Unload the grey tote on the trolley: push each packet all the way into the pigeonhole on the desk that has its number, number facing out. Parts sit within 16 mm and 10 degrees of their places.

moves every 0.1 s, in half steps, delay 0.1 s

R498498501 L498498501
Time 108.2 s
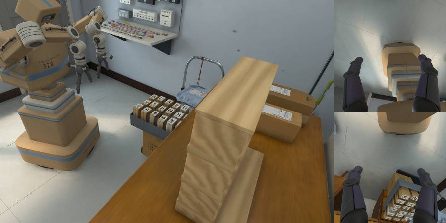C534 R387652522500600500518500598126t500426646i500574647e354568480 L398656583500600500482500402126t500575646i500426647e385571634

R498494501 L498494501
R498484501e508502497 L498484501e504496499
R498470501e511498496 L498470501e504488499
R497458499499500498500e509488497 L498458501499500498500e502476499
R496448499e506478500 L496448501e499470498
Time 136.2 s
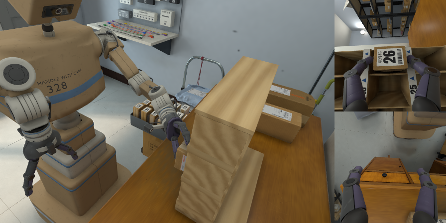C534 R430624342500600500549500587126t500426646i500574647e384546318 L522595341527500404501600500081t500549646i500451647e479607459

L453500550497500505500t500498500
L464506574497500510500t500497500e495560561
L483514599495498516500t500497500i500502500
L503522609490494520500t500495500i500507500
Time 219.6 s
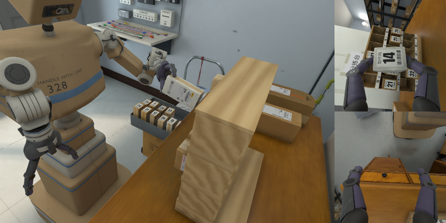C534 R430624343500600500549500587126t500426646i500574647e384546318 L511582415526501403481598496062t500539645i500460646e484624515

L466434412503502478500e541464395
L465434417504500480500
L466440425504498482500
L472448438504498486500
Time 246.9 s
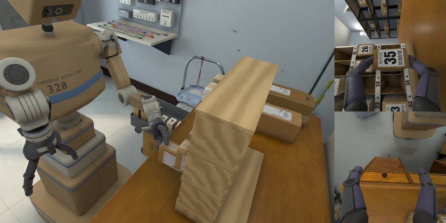C534 R430624342500600500549500587126t500426646i500574647e384546318 L515620365525500403502600500067t500544646i500460646e464634476

L577504459
L564502466t500474495i500539489
L547498476t500491499i500514498
L531496485t500501500i500499500
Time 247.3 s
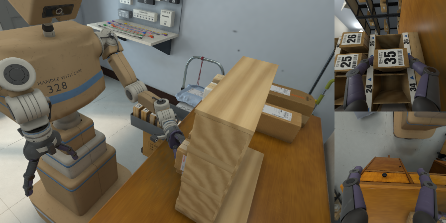C534 R430624342500600500549500587126t500426646i500574647e384546318 L529621356525500403502600500069t500545646i500459647e474621468

L517496494t500503500i500497500
L506496498t500504500i500495500
Lt500506500i500491500
L497498503
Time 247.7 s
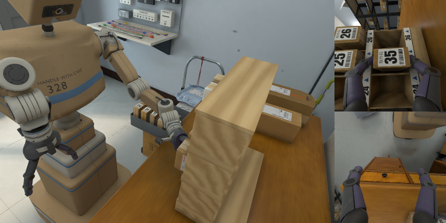C534 R430624342500600500549500587126t500426646i500574647e384546318 L531621355526500403502600500077t500549646i500456647e476618466

L485498511t500501500i500496500
L472498522
L460494539501500504500t500498500
L454490558498500507500
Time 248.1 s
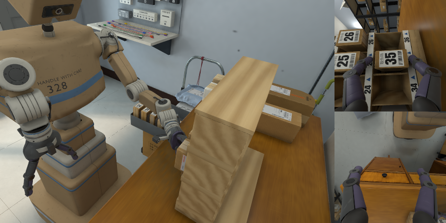C534 R430624342500600500549500587126t500426646i500574647e384546318 L528621358526500403502600501085t500552646i500450647e474622468

L465486584494498515500
L482486603492496520500t500499500i500502500
L497488615489494525500i500501500e469542563
L504492617487492525500e468536562
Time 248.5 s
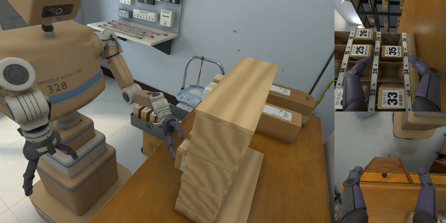C534 R430624343500600500549500587126t500426646i500574647e384546318 L522619378529501404488599497083t500550646i500451647e464636483

L508496618488490527500e468532562
L509500615488488527500
L509506615488486527500
L510510617491486529500
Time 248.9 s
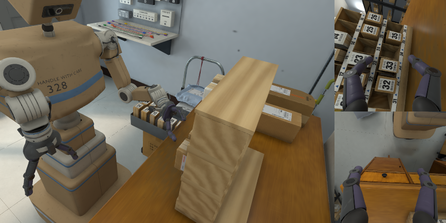C534 R430624343500600500549500587126t500426646i500574647e384546318 L524619399536500407472595489083t500550646i500451647e459641492

L509514613491486529500
L508518616491484529500
L505522614491484530500
L504524611493484530500
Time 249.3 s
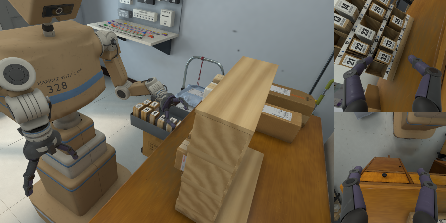C534 R430624343500600500549500587126t500426646i500574647e384546318 L526623425547504412453586479083t500550646i500451647e449645510

L502530611494482532500
L503534609495482529500
L501536608496482531500
L499538608494480532500e458490550
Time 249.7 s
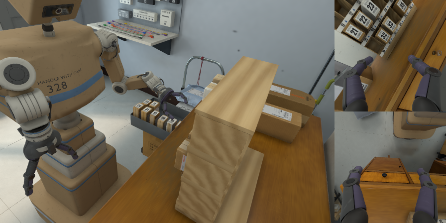C534 R430624343500600500549500587126t500426646i500574647e384546318 L527630445555511417441575471083t500550646i500451647e443645520

L497540609494478532500e456490544
L495542603496480531500e458486544
L493542604496480531500
L489542603496478531500
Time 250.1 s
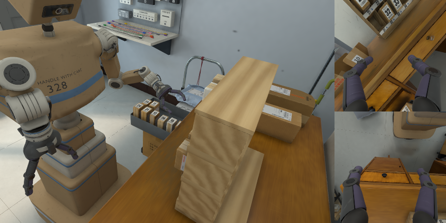C534 R430624343500600500549500587126t500426646i500574647e384546318 L526639467562522425430559459083t500550646i500451647e434642531

L484546603498478530500
L481546599497478528500
L477546601497478528500
L472546598497478528500
